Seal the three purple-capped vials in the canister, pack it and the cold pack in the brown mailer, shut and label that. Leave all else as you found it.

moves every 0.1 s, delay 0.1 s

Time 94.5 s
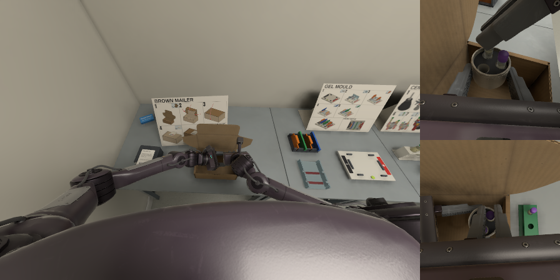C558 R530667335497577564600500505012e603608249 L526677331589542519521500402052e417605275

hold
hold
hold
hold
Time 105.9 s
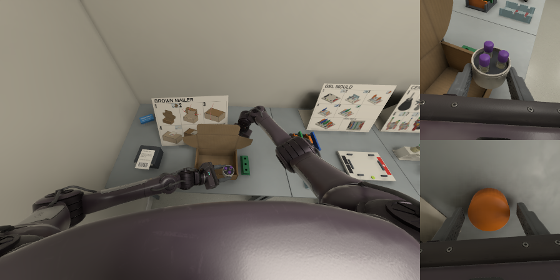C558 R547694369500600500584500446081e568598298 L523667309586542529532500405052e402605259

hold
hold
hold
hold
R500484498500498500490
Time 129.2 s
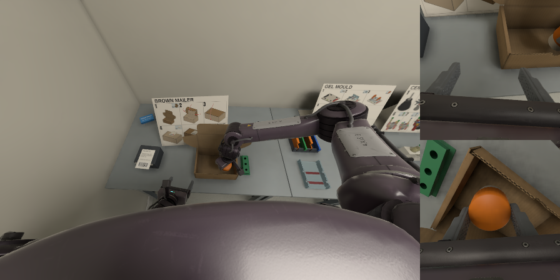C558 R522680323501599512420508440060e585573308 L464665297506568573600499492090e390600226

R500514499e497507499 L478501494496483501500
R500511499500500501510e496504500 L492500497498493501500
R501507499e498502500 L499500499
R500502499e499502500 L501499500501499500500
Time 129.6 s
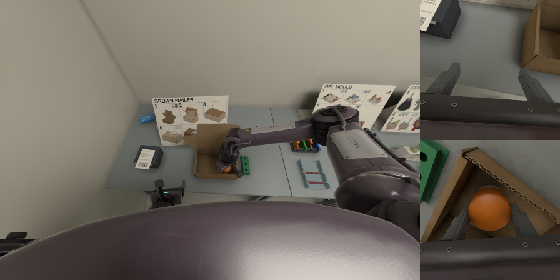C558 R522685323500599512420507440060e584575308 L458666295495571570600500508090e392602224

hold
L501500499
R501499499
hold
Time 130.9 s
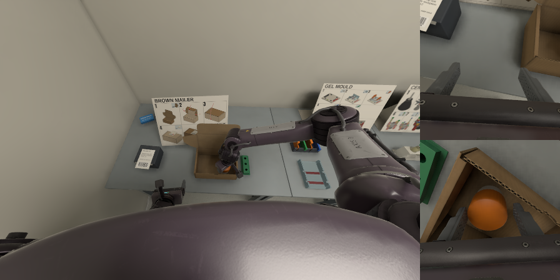C558 R522685322500599512420507440070e584575308 L459665296494571571600500508090e393602224

R500497499 L500498502500501500500
R500485499 L499494515503506500500
R501472499 L498489530506510500496
R501462499 L499481542508514500500
R503460494 L503473548509516499495
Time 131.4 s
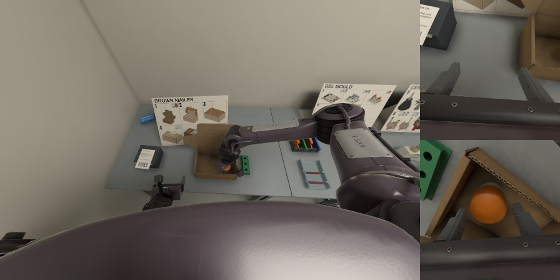C558 R522676322500599512420507440070e587570308 L458662305502566575600500497090e386595230

R511474477e515487496 L506467549509515498500
R519490460e519494491 L510463547508515498500
R522498454e520500488 L513460543507515498500
R521500456e518503487 L514459541507513498497
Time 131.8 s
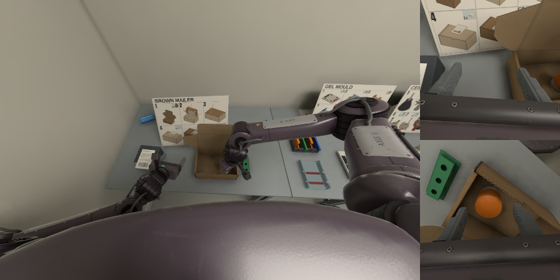C558 R527667313500599512420508440070e594567306 L461650324519557580597500477085e381588235

R517500466e515502489 L515458540506511498500
R511500477 L516457539505510498500
R505500489 L517456535503507498500
R502500496 L519455531502504499495
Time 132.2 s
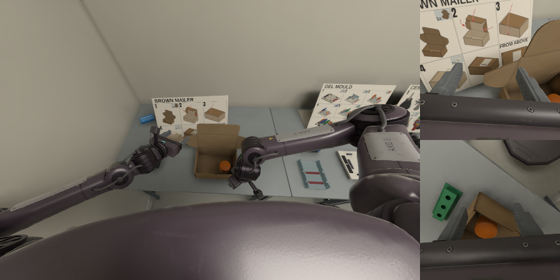C558 R534667298500599512420507440070e601568301 L468629345536548580591500459082e380583247

L522455521
L524458510
L521471496
L515484487
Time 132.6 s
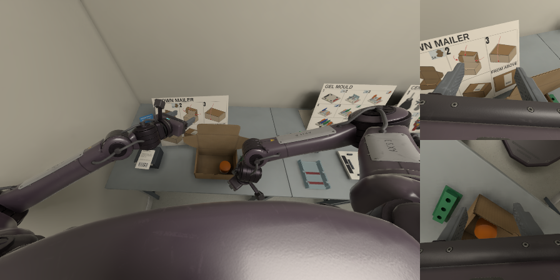C558 R534667297500599512420507440070e601568300 L477610353538547580590500457077e384585257

L507493489
hold
hold
L500500500
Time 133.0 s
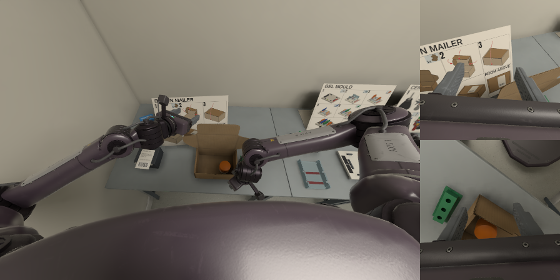C558 R534667297500599512420507440070e601568301 L480608350538547580590500457077e384585257

hold
hold
R500496499 L500496498e500495502
R500489499e498490501 L500489498e500487503
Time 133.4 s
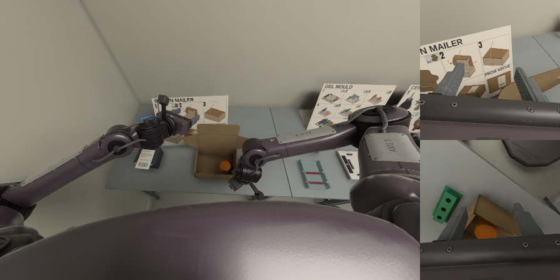C558 R534667297500599512420507440070e601567301 L480608350538547580590500457077e384585257

R500482499e499483501 L500482499e500482502
R500479499e499480501 L500480499e501481501
R500481499e499481500 L500481499e501481501
R500488499e499487500 L500487498e501486501
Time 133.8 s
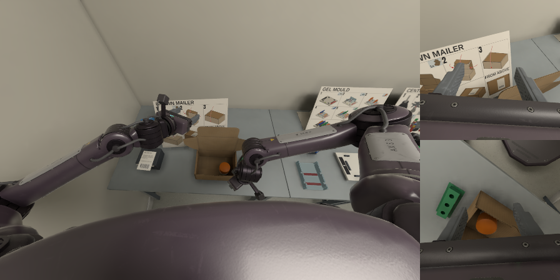C558 R534666297500599512420507440070e601566301 L480607350538547580590500457077e384583258

hold
R501499499
hold
R500499499
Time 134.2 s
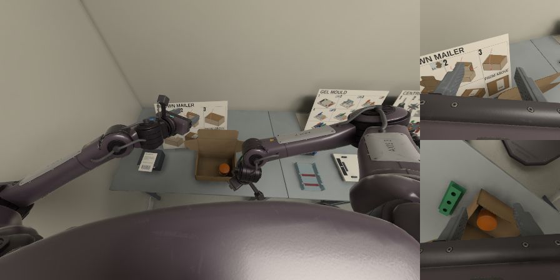C558 R534667297500599512420507440070e601567301 L480608350538547580590500457077e384584258

hold
B501501498
L501499499 B507503491
B516506479
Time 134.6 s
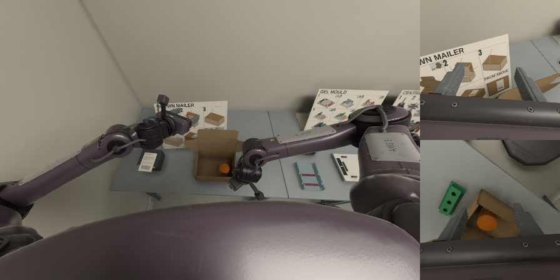C558 R534667298500599512420507440070e600567302 L480607350538547580590500457077e383585259

B526510467
B534513456
B540516448
B544517442
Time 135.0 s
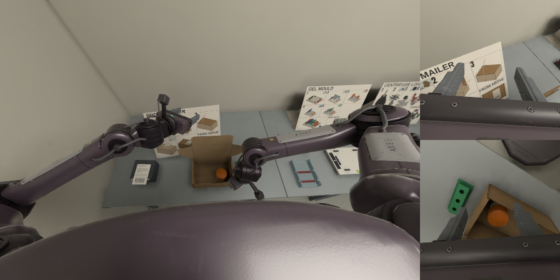C558 R534667298500599512420507440070e601567301 L480608351538547580590500457077e384585259

B547517439
B548517438
B546517440
B543516443
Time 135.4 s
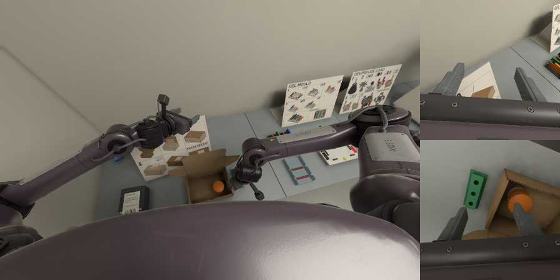C558 R534667297500599512420507440070e601567301 L480608350538547580590500457077e384585258

B538514449
B531512459
B523510469
B514506480
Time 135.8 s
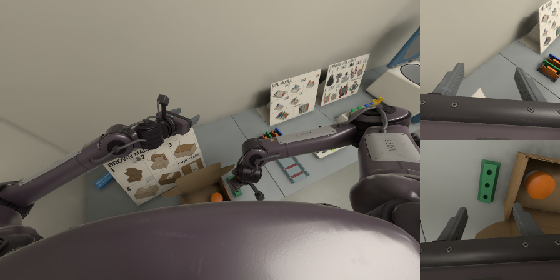C558 R534667296500599512420507440070e601567299 L480608349538547580590500457077e384584256

B506502492
hold
hold
hold
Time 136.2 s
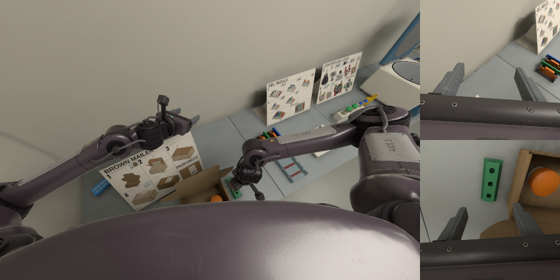C558 R534667297500599512420507440070e601567301 L480607350538547580590500457077e383584258

hold
hold
hold
hold
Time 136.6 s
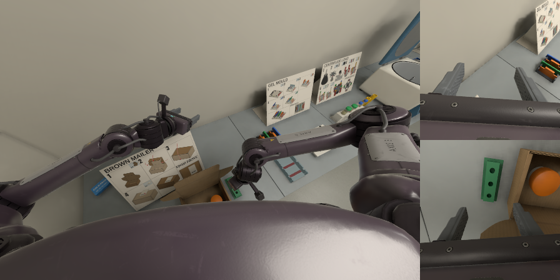C558 R534667297500599512420507440070e601567300 L480608350538547580590500457077e384585258

hold
hold
L487506499498500501500
L472513499496501503500
